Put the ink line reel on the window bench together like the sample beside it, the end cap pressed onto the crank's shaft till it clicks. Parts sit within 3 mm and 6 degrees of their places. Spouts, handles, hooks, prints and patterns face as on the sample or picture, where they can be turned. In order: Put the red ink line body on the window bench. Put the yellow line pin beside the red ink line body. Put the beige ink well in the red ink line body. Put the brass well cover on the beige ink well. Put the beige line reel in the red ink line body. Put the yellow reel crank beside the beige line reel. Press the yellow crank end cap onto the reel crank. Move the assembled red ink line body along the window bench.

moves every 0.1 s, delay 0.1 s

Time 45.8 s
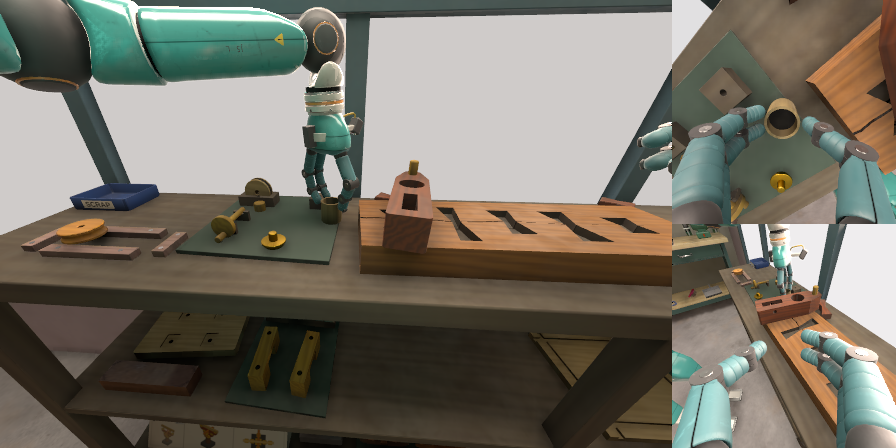C529 R574513302424543548553500585037t500472645i512526646m488526646e589523215 L498544353505600505566500425037t500527646i512473647m488473647e425489322 E533528

Lt500499499i500501499m500506499
Lt500496499i500503499m500503499
Lt500491497i500506498m500505498
Lt500487496i500508498m500507498
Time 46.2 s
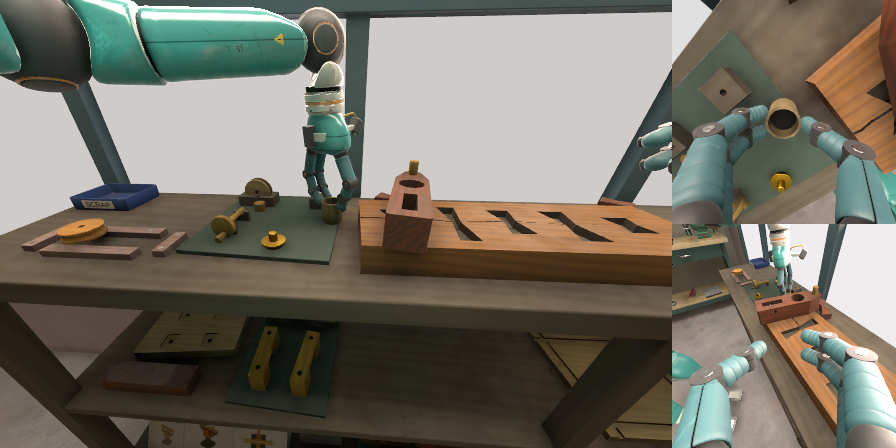C529 R574513302424543548553500585037t500472645i512526646m488526646e589523215 L498544353505600505566500425034t500526646i512475647m488475647e425489322 E533528

Li500508498
Lm500508498
Lt500490497i500509498
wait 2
L500492500
